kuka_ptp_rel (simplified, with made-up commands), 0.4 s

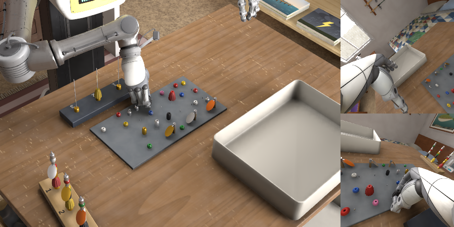R joints 71 48 -56 113 -135 99 -73, 614 -99 18, 17 22 -96, 84 -54 2, 6, tips 17 35 123, 18 67 125, 7 47 80, -10 43 71. L joints 99 54 -55 100 77 -98 65, 678 136 323, 0 0 -100, -100 0 0, 104, tips 9 10 133, 25 -112 135, 6 -113 135, -11 -113 131. Torso joints 569. Camera 1686 -809 1203, -58 43 -69, 56 83 5

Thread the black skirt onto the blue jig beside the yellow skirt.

R: PTP_REL {A1 0.59, A2 0.16, A3 0.35, A4 0.01, A5 0.69, A6 0.39, A7 -0.16}
R: GRIP(0.0)
R: SET_thumb({thumb_x -0.7, thumb_y 0.1, thumb_z -1.0})
R: SET_index({index_x 0.6, index_y -1.5, index_z -1.9})
R: SET_middle({middle_x 0.1, middle_y -0.1, middle_z -4.0})
R: SET_ring({ring_x 0.0, ring_y 0.0, ring_z -3.1})
